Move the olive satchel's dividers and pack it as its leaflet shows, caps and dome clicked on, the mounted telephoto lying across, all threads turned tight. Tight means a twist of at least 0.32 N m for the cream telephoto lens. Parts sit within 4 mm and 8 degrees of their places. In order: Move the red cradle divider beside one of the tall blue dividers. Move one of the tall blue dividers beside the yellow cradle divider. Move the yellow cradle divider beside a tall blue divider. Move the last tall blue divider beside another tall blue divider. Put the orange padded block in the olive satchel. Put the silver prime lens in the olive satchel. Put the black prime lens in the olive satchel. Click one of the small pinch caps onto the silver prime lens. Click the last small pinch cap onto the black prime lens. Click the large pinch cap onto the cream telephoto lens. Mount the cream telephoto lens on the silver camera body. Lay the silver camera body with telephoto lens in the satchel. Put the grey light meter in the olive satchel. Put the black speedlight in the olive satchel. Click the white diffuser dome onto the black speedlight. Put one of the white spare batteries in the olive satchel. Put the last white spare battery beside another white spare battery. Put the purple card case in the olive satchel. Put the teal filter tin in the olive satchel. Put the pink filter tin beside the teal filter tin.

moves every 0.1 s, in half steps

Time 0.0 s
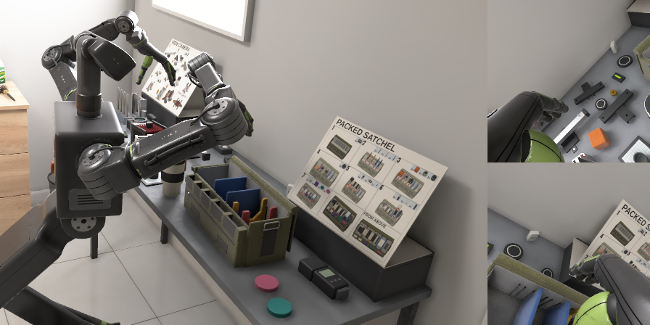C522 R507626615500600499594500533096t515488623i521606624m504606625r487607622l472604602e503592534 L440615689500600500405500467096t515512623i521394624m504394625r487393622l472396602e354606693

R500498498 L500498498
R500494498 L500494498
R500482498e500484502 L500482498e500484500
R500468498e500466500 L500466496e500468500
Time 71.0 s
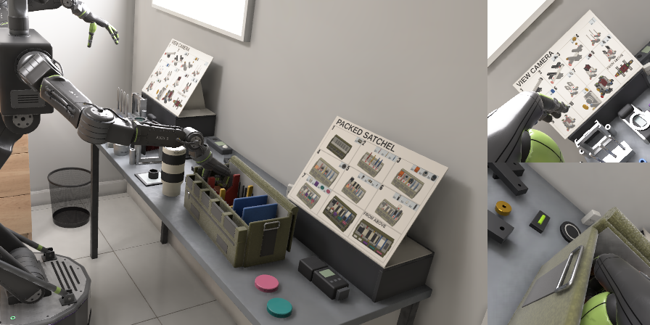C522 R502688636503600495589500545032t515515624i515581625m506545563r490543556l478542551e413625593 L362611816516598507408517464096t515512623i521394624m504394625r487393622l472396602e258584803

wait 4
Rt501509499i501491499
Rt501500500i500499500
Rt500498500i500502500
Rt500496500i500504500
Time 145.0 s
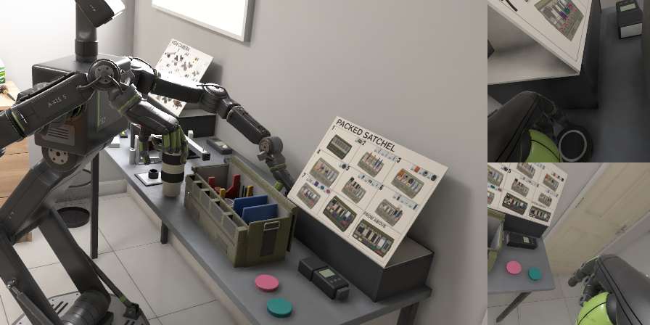C522 R472612515517598499598483492044t515506624i515587625m506544574r490540566l479539560e378606492 L558695626486597479413498550031t515485624i515422625m506456568r490460561l479460555e490625699

L484434527
L484430525m500500497r500499497l500500498
L484430525
L484432527e489462537
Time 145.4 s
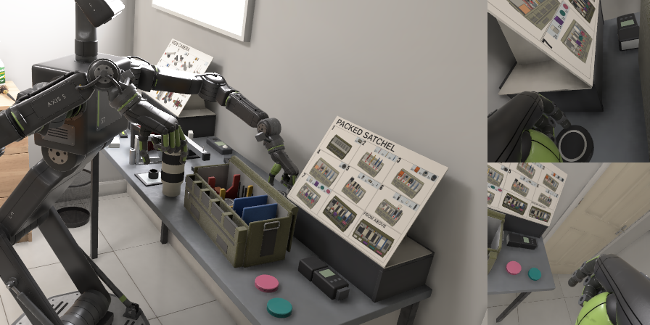C522 R472612515517598499598482492044t515506624i515587625m506544574r490540566l479539560e378606492 L554679632486597479413498550031t515485624i515422625m506456565r490459557l479460552e488617708

L482432527m500499498r500499499l500499499e487462537
L482432527e485466535
L486446521e490480521
Re500494500 L493472509r500499499l500499499e495490508
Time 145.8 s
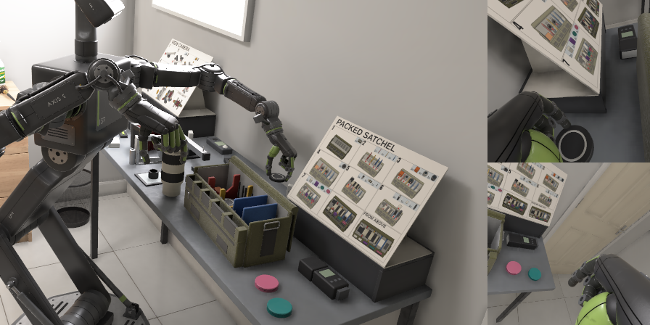C522 R472611515518598499598482492044t515506624i515587625m506544574r490540566l479539560e379606492 L551667637486597479413498550031t515485624i515422625m506455563r490458557l478459551e485610716

Le500496500
hold
hold
hold
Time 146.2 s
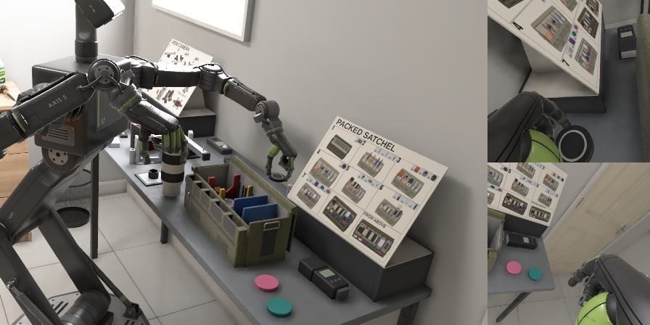C522 R472612515517598499598482492044t515506624i515587625m506544574r490540566l479539560e379607492 L551667637485597479413498550031t515485624i515422625m506455563r490458556l478458551e485610716

hold
L500472502
L498442502
L496416498498498500500
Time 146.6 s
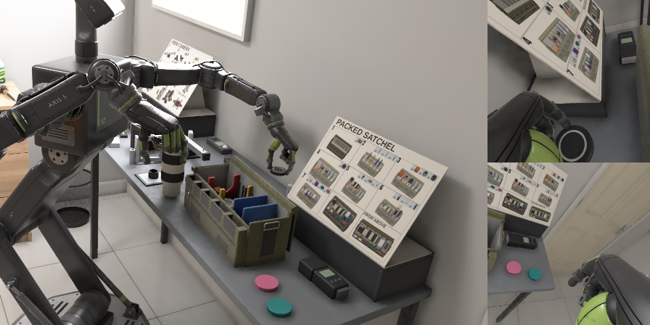C522 R472612515517598499598483492044t515506624i515587625m506544574r490540566l479539560e379607492 L551659637486597479413498550031t515485624i515422625m506455563r490458556l478458551e485608716

L491410493498492500500
L482432480500480502500
L474464470502470502500e503464490
L471486465502466500500e505470486
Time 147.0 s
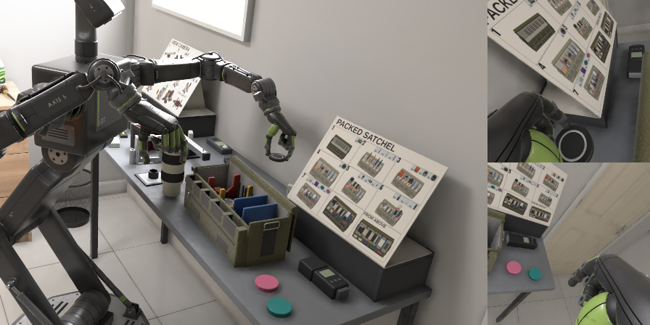C522 R472612515517598499598482492044t515506624i515587625m506544574r490540566l479539560e379607492 L548647632489597477406498534031t515485624i515422625m506455563r490458556l478458551e484600716

L471494465500464500500e508478483
L471500465500462500500
L471498465500462500500
L471498465500462500500
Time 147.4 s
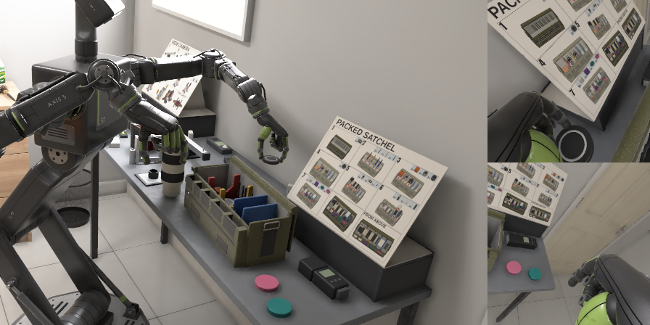C522 R472612515517598499598483492044t515506624i515587625m506544574r490540566l479539560e379606492 L542647624496597475400498507031t515485624i515422625m506455563r490458556l478458551e486597711

L471498465500464500500
L471500465500464500500
L471498465500462500500
L471498465500462500500e517488437
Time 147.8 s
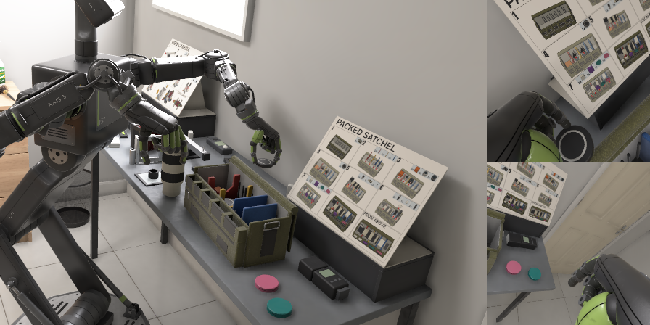C522 R472612515517598499598483492044t515506624i515587625m506544574r490540566l479539560e379606492 L536647617504597474402499479031t515485624i515422625m506455563r490458556l478458551e490595702

L471498465500464500500e516488433
L471498465500464500500e514492431
L471498465500464500500e510490431
L471500465500464500500
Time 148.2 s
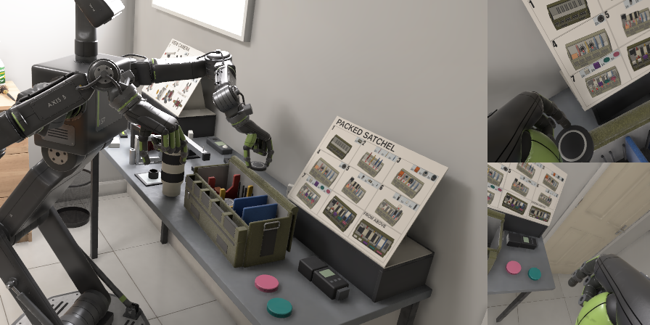C522 R472612515517598499598483492044t515506624i515587625m506544574r490540566l479539560e379606492 L530647609511596476411499454031t515485624i515422625m506455563r490458556l478458551e493592688

L469500467502464502500
L471498465502464502500
L471500465500462500500
L471502465500462500500
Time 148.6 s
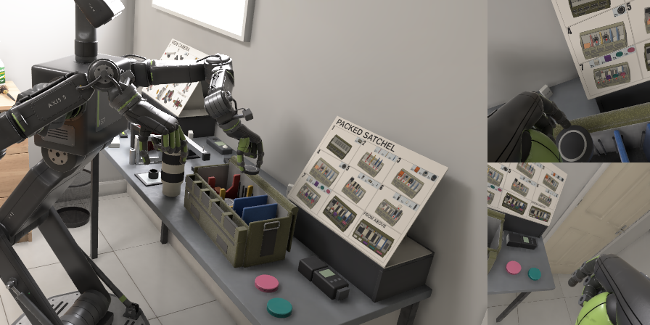C522 R472612515517598499598483492044t515506624i515587625m506544574r490540566l479539560e379607492 L525648601517596480428499431031t515485624i515422625m506455563r490458556l478458551e494593672

L473508468500466500500
L476524474500472500500
L483536483500480500500
L491528493500490500500
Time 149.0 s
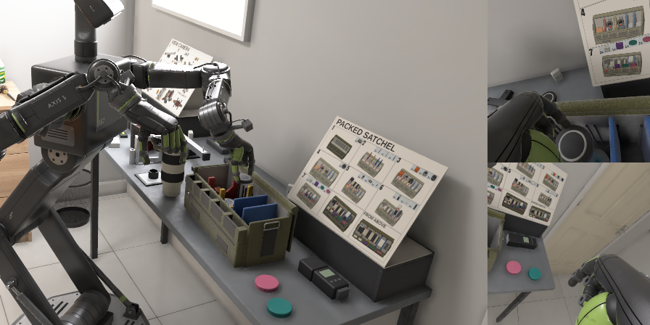C522 R472612514517598499598483492044t515506624i515587625m506544574r490540566l479539560e379607492 L521653595521597484442499419031t515485624i515422625m506455563r490458556l478458551e492597660

hold
hold
L500496504500500500500
hold
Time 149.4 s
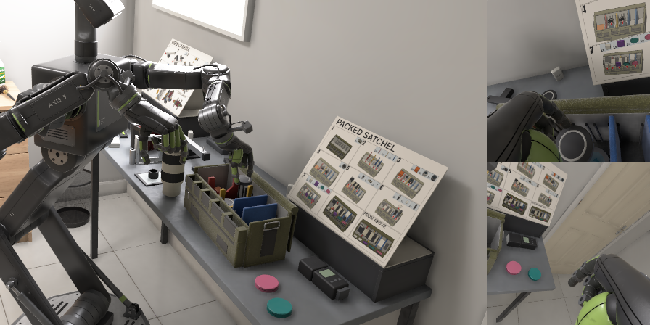C522 R472612515518598499598482492044t515506624i515587625m506544574r490540566l479539560e379607492 L521654596521596484442499418031t515485624i515422625m506455563r490458556l478458551e492598659

L500500502
L508510499502500504500
L516524497501498508500
L512542499e499520490
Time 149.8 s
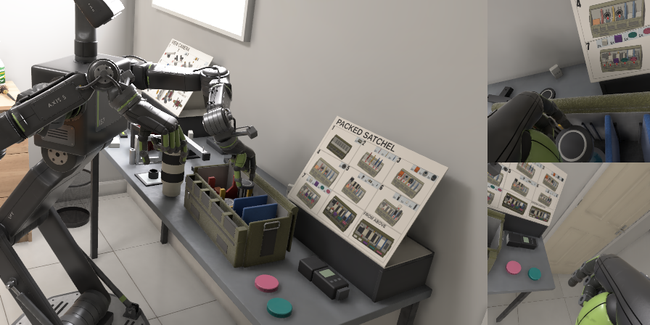C522 R472612515517598499598482492044t515506624i515587625m506544574r490540566l479539560e379607492 L522656595518597485443498418031t515485624i515422625m506455563r490458556l478458551e492600657

L502558502500500502500e499524488
Re498498500 L498572504
L498584504500500500500
L500576504
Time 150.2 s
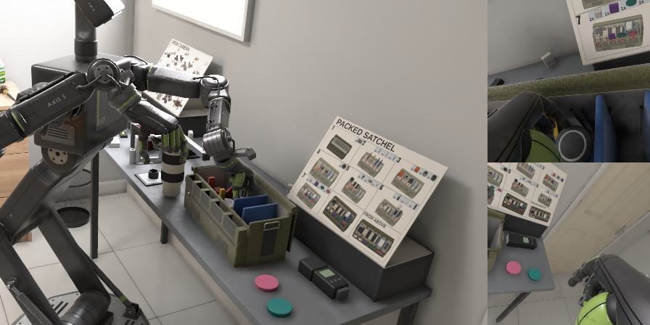C522 R472612515518598499598482492044t515506624i515587625m506544574r490540566l479539560e379606492 L523674595517597485443497418031t515485624i515422625m506455563r490458556l478458551e492607656

L498566504
L498542502
L498526502
L498516504
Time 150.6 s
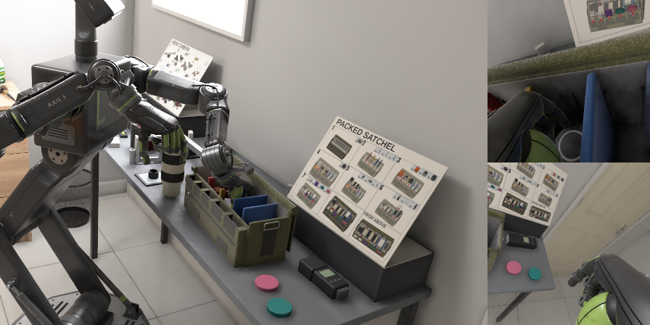C522 R472612515517598499598483492044t515506624i515587625m506544574r490540566l479539560e379606492 L523683595517597485443497418031t515485624i515422625m506455563r490458556l478458551e491614654

L498514504
L500514504
L498516504
L498522504
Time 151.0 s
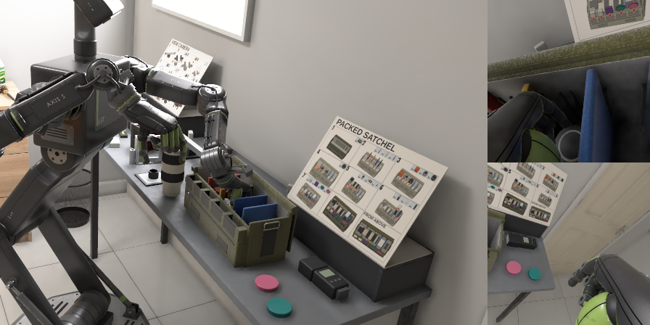C522 R472612515518598499598482492044t515506624i515587625m506544574r490540566l479539560e379606492 L523685595518597485443498418032t515486624i515422625m506455563r490458556l478458551e491615654

L498526502
L498526502
L498520504
L498510504
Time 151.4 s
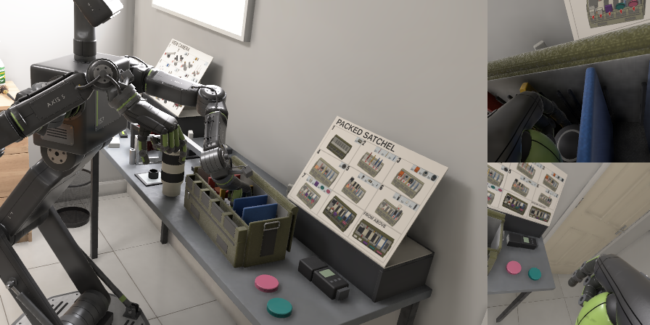C522 R472612515518598499598482492044t515506624i515587625m506544574r490540566l479539560e379606492 L523685595518597484443497418032t516486624i515423625m506455563r490458556l478458551e491616654

L498498502
L498490502
L498484502
L496482504
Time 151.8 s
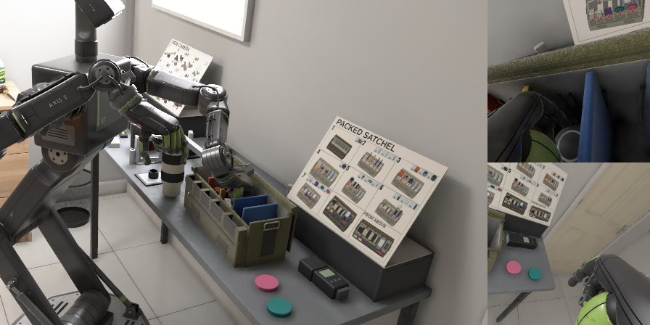C522 R472612515517598499598483492044t515506624i515587625m506544574r490540566l479539560e379606492 L523683595517597485443497418032t515486624i515422625m506455563r490458556l478458551e491615655

L496484504
hold
hold
hold
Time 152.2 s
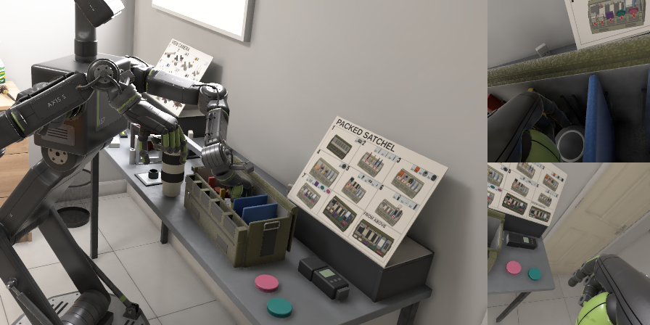C522 R472612515518598499598482492044t515506624i515587625m506544574r490540566l479539560e379606492 L523682595517597485443497418032t515486624i515422625m506455563r490458556l478458551e492614655

hold
L498504498500500498500
L498510496
L498512498t503475496r499499500
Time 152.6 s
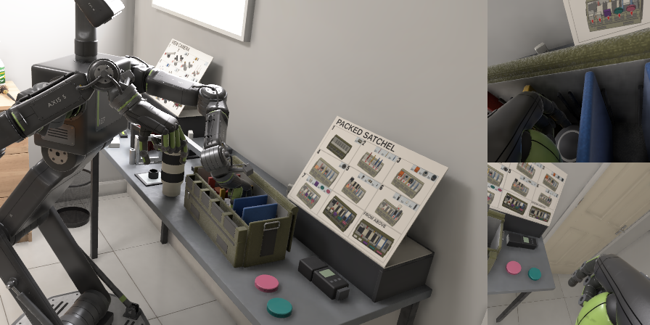C522 R472612515517598499598482492044t515506624i515587625m506544574r490540566l479539560e379606492 L523684594518597485443498418032t515486624i515422625m506455563r490458556l478458551e491615654

L498508502
hold
hold
L500498504
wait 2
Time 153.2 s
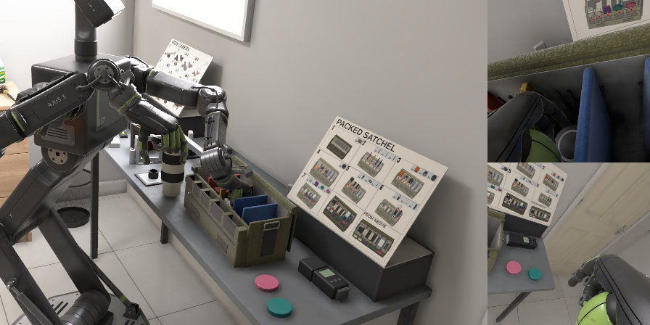C522 R472612515517598499598482492044t515506624i515587625m506544574r490540566l479539560e379606492 L523685594518597485443498418032t516485624i515422625m506455563r490457556l478458551e491616654

hold
hold
L500498504
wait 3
Lt500488498i501512498
Lt500501500i500501500
Lt500502500i500498500
Lt500504500i500496500
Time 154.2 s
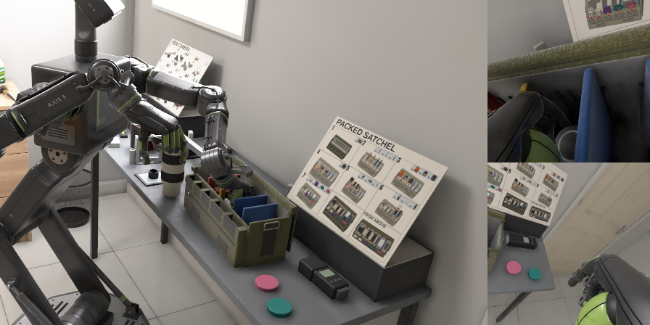C522 R472612515517598499598482492044t515506624i515587625m506544574r490540566l479539560e379606492 L523685594518597485443498418035t516488624i514421625m506455563r490457556l478458551e491616654

Lt500506500i500493500m500501503r500501502l500501501
Lm500500506r500500504l501503503
Lt499502500m500500506r500501504l500501504
Li501500500m500500506l501502504
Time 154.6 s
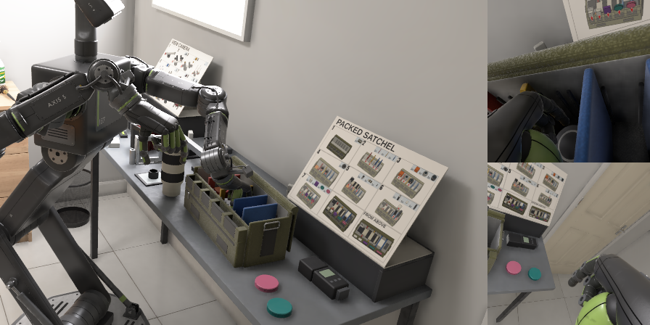C522 R472612515517598499598482492044t515506624i515587625m506544574r490540566l479539560e379606492 L523685594518597485443498418043t515493624i514414625m506456569r490458560l478460554e491616654

L498488502m500501505r501503504l501501506e500488496
L498470502t500499500m500501504r500502504e502478498
L498448502m500500503r500501504e504472504
L500430502r500500502e504462504
